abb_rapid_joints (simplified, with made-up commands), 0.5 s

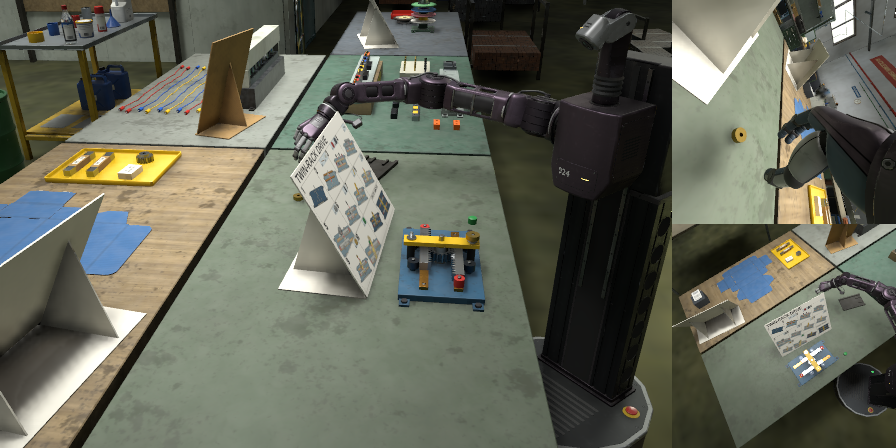R joints 105 70 -104 57 112 -44 -54, 585 -529 111, 32 -29 -90, 88 45 16, 44, tips 12 11 104, 20 67 105, 5 68 105, -8 34 55, -18 33 49. Torso joints 588. Base. Camera 1407 856 739, -49 -74 -46, -83 56 -2
MoveAbsJ [105.2,69.5,-104.1,56.9,111.9,-43.9,-53.6], v10, fine, tool0;
g_MoveTo 43.7;
Set_thumb [12.0,11.0,104.0];
Set_index [20.1,66.9,105.5];
Set_middle [5.4,67.7,105.5];
Set_ring [-8.4,33.9,55.2];
Set_little [-18.4,33.4,49.3];
Set_torso [587.6];
Set_base [0.0,0.0,0.0];

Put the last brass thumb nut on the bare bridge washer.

MoveAbsJ [102.3,54.7,-107.1,34.1,121.0,-52.3,-33.8], v200, fine, tool0;
g_MoveTo 43.8;
Set_thumb [12.1,11.1,104.0];
Set_index [20.1,67.7,105.5];
Set_ring [-8.4,33.6,54.5];
Set_little [-18.3,33.4,49.2];
